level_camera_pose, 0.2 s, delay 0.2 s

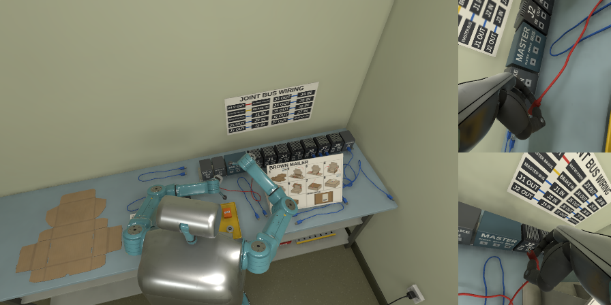R 43 1294 939, -5 100 2, 35 -1 94, 3, tips 18 34 107, 18 58 108, 6 45 63. L -158 1437 909, -32 94 12, -36 0 -93, 2, tips 18 -34 105, 19 -58 108, 6 -45 63. Base. Camera 1492, -4 78 63, 100 5 0
R511823485495600502535499594003t500500500i500500500m500500500 L461859477468594512464500407002t500500500i500500500m500500500 B500500500

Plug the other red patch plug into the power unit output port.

R511823485495600502535499594000t500506497i501495498 L460854481477594525426500433000t501493497i501509494
